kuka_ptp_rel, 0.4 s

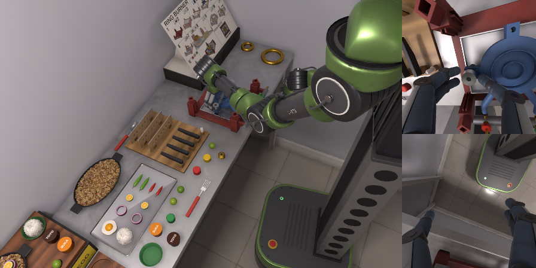R joints -3 -40 115 -42 -67 -92, 215 -282 867, 1 0 -100, -35 94 -1, 126, tips 0 -74 145, 12 73 147, -12 73 146. L joints -38 30 58 30 -82 99, 506 -157 939, 8 14 -99, -44 -88 -16, 32, tips 0 25 146, 12 -24 147, -12 -24 147. Torso joints 786. Base. Camera 180 736 2011, 25 -54 -80, -95 -31 -9

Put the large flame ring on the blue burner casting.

R: PTP_REL {A1 0.05, A2 0.05, A3 -0.03, A4 0.02, A5 0.00, A6 -0.06}
L: PTP_REL {A1 -1.93, A2 -2.86, A3 4.16, A4 -16.92, A5 14.47, A6 44.37}
L: GRIP(32.1)
